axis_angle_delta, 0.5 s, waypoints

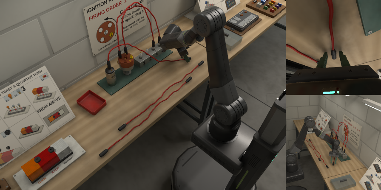R 485 -196 20, -23 -37 -90, 85 -52 -1, 38. Base. Camera -219 813 1118, 47 -43 -77, -70 -72 -3

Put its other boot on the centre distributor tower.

position: -0.1 -0.1 -0.3; rotation: -0.25 -0.75 0.61 0.1; gripper: 0.0
base: 0.0 0.0 0.0
